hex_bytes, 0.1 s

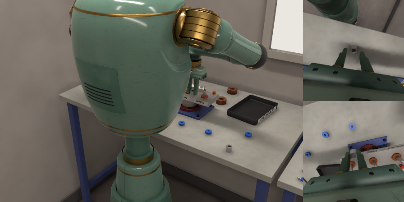R 164 654 1350, 0 100 0, -80 0 61, 20. L -108 749 1413, 0 100 0, -79 0 61, 38. Base. Camera 798, -1 46 89, 100 3 0

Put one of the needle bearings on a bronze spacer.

75589E767800800800FF8800800800800800800A74800800800
